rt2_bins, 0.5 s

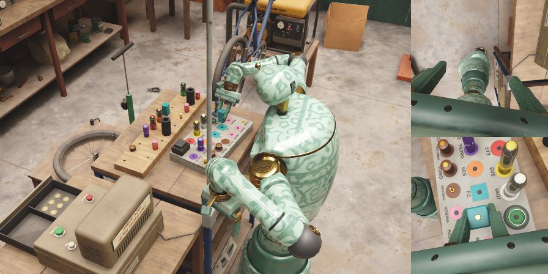R 377 -332 130, 13 54 -83, 97 -24 0, 29. L 152 452 334, 0 -1 -100, 90 -43 0, 110. Base. Camera -83 1302 1390, 24 -73 -64, -95 -31 0

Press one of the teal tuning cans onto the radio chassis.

0 129 126 96 128 128 128 210 128 128 128 128 128 128 0 128 128 128
